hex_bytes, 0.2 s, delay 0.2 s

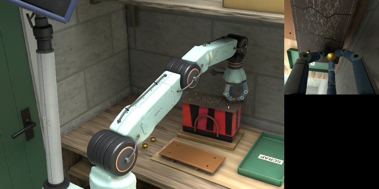R 358 787 1549, 2 100 4, 77 -4 64, 22, tips 0 -19 145, 16 9 145, -16 9 145. Base. Camera 990, -2 44 90, 100 5 0

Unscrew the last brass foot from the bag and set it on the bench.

8028047F380980A25EF3A800800800800800800800800800800800800
